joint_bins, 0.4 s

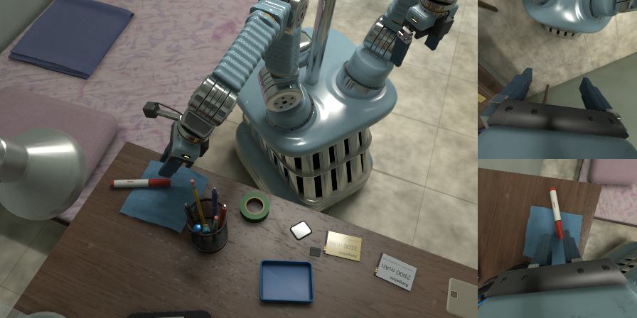R joints 109 -16 52 85 -23 71 -111, 251 -630 80, -17 -47 -87, -87 48 -9, 26. L joints -66 19 -14 66 -8 111 50, 312 -26 176, 0 0 -100, 0 100 0, 94. Torso joints 233. Camera 754 -735 878, -47 26 -84, 49 87 0

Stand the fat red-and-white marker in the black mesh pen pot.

136 113 158 162 66 112 184 83 128 128 128 128 128 128 128 255 128
